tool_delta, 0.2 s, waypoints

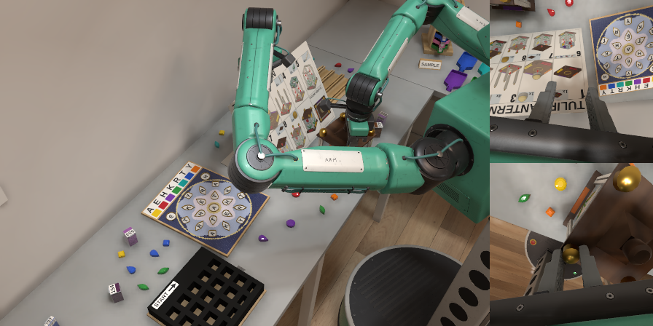R 300 997 999, 1 100 0, 4 0 100, 22. L 36 832 1052, 2 100 2, -79 2 -61, 40. Base. Camera 1176, -1 73 68, 100 1 0

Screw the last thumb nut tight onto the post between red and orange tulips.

R500500500500500500514 L500500500 B500500500
